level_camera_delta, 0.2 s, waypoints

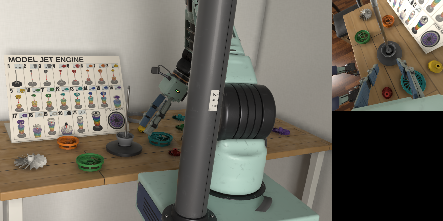R -19 444 1253, -48 87 -13, -27 -1 96, 63. Base. Camera 1300, 3 30 95, 100 -10 0

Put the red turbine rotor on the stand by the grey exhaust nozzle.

R544508498499506500471
